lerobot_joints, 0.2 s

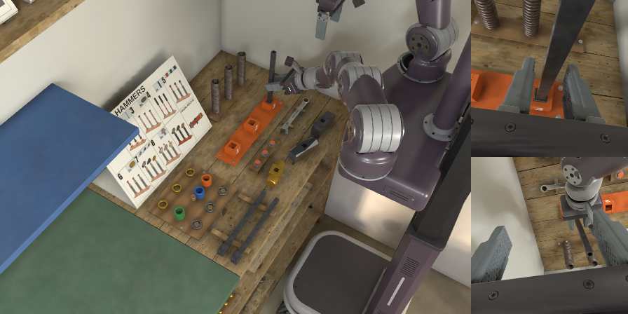R joints 16 19 10 119 0 32 -16, 379 -281 392, 0 0 -100, 0 100 0, 94. L joints -56 97 9 39 -96 43 -44, 520 -214 128, 83 -1 -56, -1 -100 0, 34. Torso joints 891. Base. Camera -85 1027 1452, 32 -53 -79, -85 -53 1
{"right_j1.pos": 15.9, "right_j2.pos": 18.5, "right_j3.pos": 10.0, "right_j4.pos": 119.4, "right_j5.pos": 0.0, "right_j6.pos": 32.1, "right_j7.pos": -15.9, "right_grip.pos": 100, "left_j1.pos": -55.7, "left_j2.pos": 97.4, "left_j3.pos": 8.7, "left_j4.pos": 38.7, "left_j5.pos": -95.5, "left_j6.pos": 43.1, "left_j7.pos": -43.7, "left_grip.pos": 36, "t1.pos": 890.6, "forward.pos": 0.0, "left.pos": 0.0, "turn_left.pos": 0.0}

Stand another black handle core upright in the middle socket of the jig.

{"right_j1.pos": 15.8, "right_j2.pos": 18.5, "right_j3.pos": 10.0, "right_j4.pos": 119.4, "right_j5.pos": 0.0, "right_j6.pos": 32.1, "right_j7.pos": -15.9, "right_grip.pos": 100, "left_j1.pos": -55.7, "left_j2.pos": 97.4, "left_j3.pos": 8.7, "left_j4.pos": 38.7, "left_j5.pos": -95.5, "left_j6.pos": 43.1, "left_j7.pos": -43.6, "left_grip.pos": 36, "t1.pos": 890.6, "forward.pos": 0.0, "left.pos": -0.1, "turn_left.pos": 0.0}
